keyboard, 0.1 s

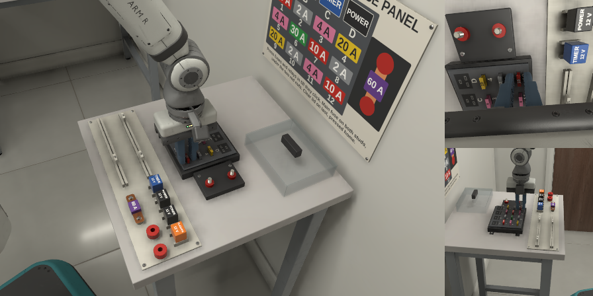R -45 588 529, 0 100 0, -90 0 -44, 15. Camera 626, 4 73 68, 100 -5 0

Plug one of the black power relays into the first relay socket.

> r4
